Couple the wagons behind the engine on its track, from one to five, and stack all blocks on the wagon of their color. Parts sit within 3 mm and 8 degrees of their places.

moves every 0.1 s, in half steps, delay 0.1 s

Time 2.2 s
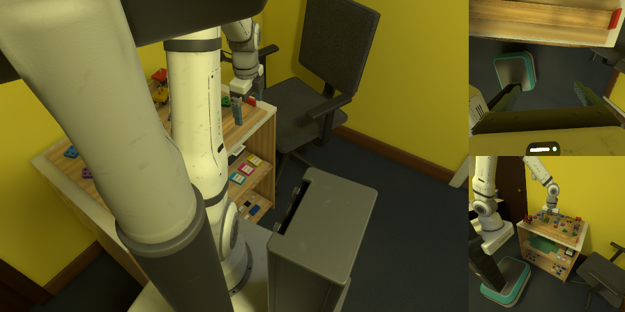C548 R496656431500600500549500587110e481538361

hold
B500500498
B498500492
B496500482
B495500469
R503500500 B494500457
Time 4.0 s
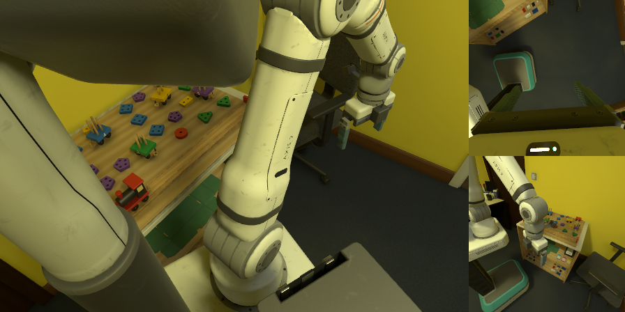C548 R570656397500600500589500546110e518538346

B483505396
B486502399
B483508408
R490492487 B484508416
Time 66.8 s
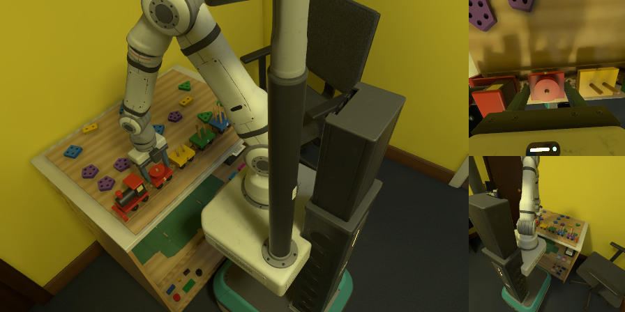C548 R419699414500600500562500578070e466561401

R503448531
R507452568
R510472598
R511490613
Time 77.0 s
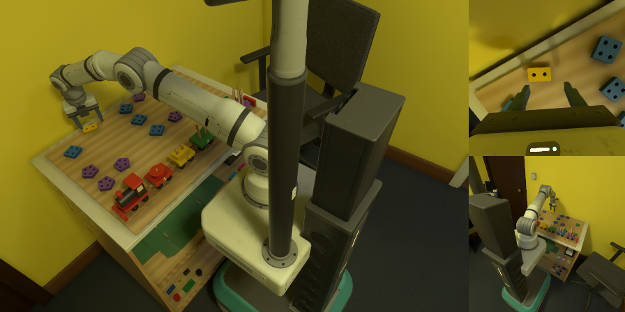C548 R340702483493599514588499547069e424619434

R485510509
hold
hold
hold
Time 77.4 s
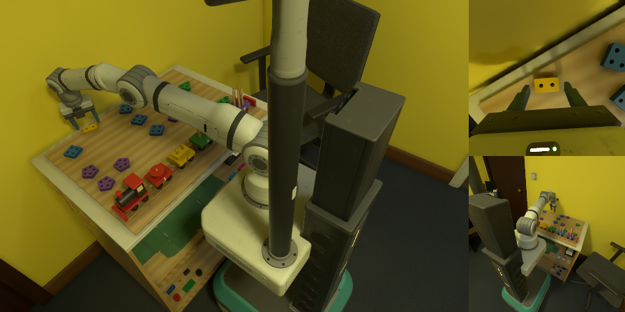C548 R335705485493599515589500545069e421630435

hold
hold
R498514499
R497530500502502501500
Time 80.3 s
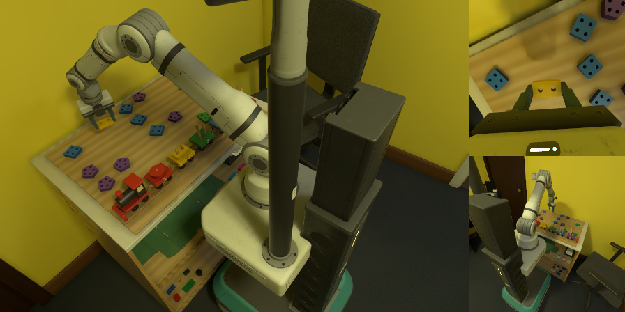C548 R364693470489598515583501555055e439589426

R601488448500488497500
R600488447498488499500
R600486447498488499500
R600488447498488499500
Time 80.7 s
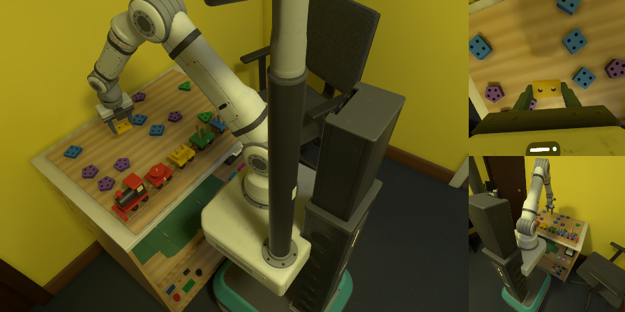C548 R385691460489598514578500562055e452574420

R600488447500488497500
R599488449501488498500
R599486449500488500500
R600486447498488499500
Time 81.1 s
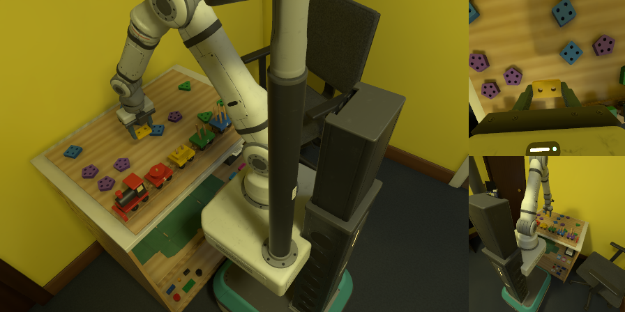C548 R405688449488598513572500569055e466563413

R600488447498488499500
R597490450498488499500
R589494454500490500500
R577500459501492498500
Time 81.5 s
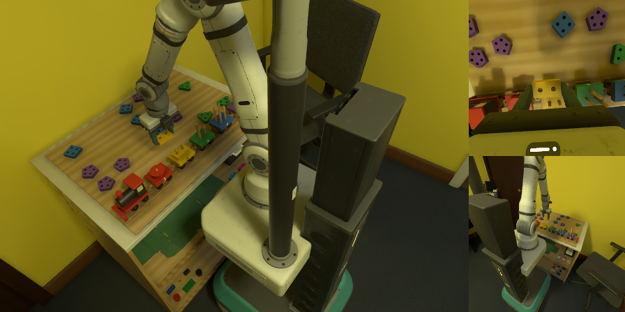C548 R426686439486598511566500575055e482556405

R555506470500494497500
R534508481498496499500
R513506493
R504502498
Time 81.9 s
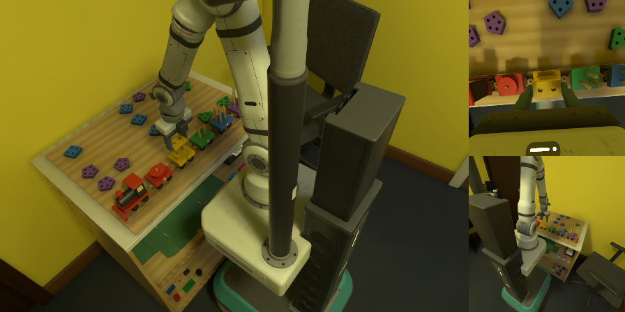C548 R436687434486598511563500577055e490553400

hold
hold
R500508500
R499516502498500499500
R499522502
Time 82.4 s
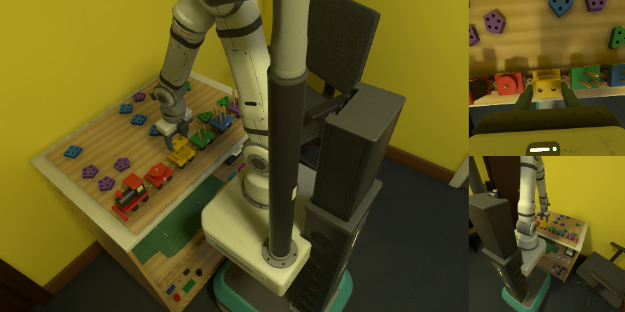C548 R436688434486598511563500578055e490553401

R499524502
R501526498
R500528500
R500518500
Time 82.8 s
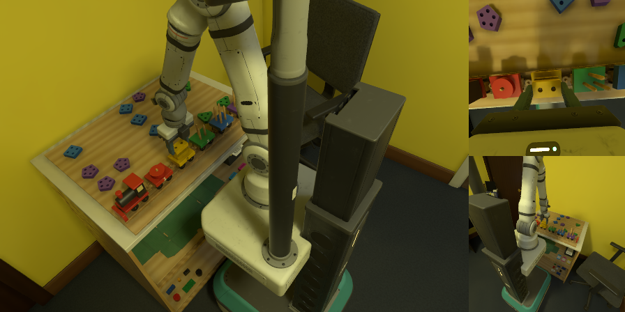C548 R436693434487599510563500577055e485555404

R500508500
R501500498
hold
hold
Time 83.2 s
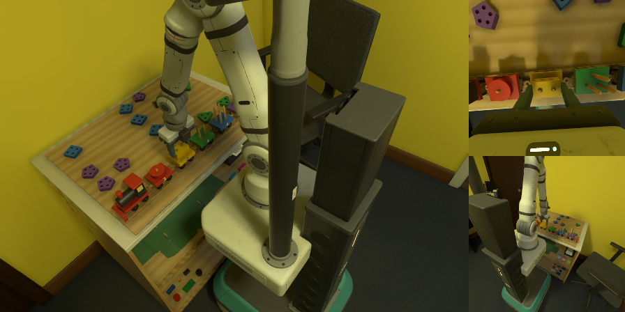C548 R436695434487599510563500578055e482556405

hold
R500500500500500500513
hold
hold
hold
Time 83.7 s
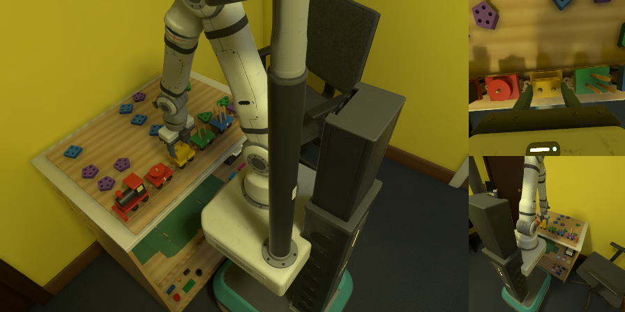C548 R436695434487599510563500578055e482556405

hold
hold
R500488500
R499464502
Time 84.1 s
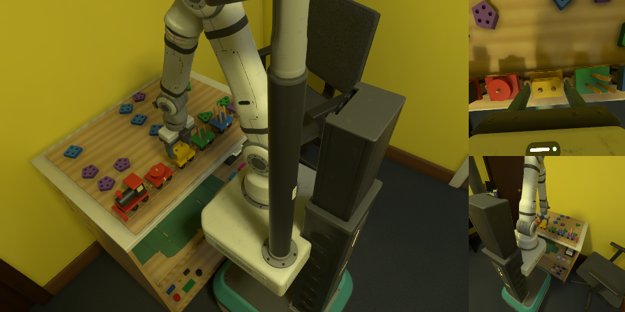C548 R436695434487599510563500578068e482556405

R504440514498500499500
R513430541498504496500
R520442570497506495500
R525476593495508493500
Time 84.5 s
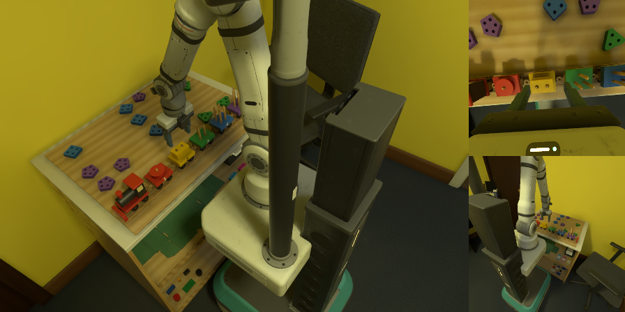C548 R438683439489599510564500577068e491553401

R529510604495508493500
R531532608495508493500
R532540606495510493500
R532544603495510493500
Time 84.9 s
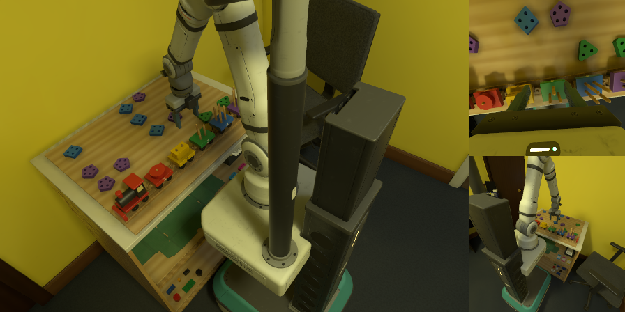C548 R443685460493600506568500573068e489555410

R530548602495508493500
R529550601495508493500
R527552597497508495500
R524554584497508495500
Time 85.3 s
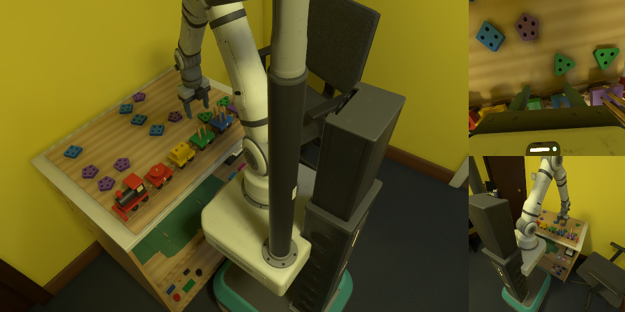C548 R449694481498600502573501568068e483563429

R519554565498506496500
R511544540
R505530519
R502514504500500500500
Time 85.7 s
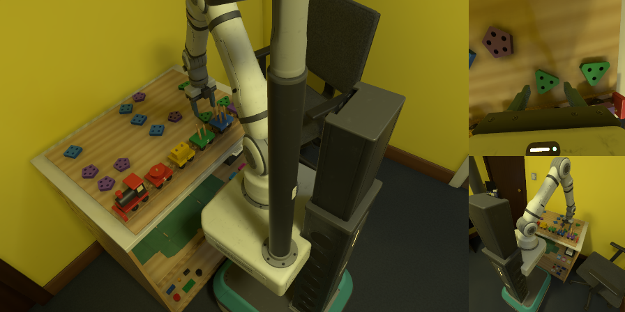C548 R452704493500600500575500566068e479571443

hold
hold
R500516500
R500532500
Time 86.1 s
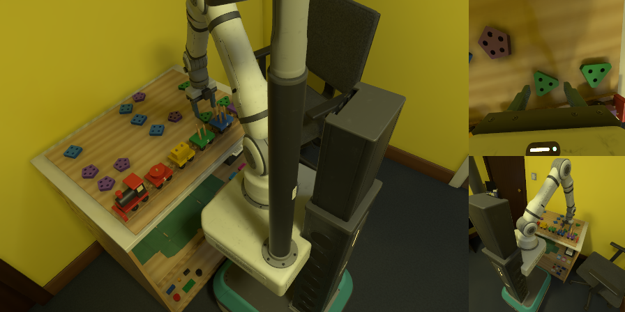C548 R452706493500600500575500566068e479573444

R500536500
R500524500500502500500
R500512500
hold
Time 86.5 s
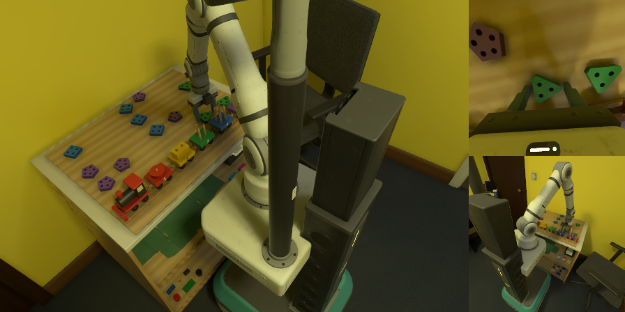C548 R452712493500600500576500565068e477576448

hold
hold
R500500500500500500460
R500500500500500500460
R500500500500500500460
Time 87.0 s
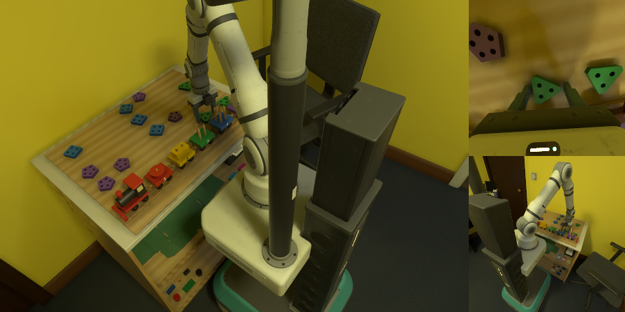C548 R452712493500600500576500565063e477576448

R500500500500500500460
R500500500500500500490
R500500500500500500490
R501486498500500500490
R501460496
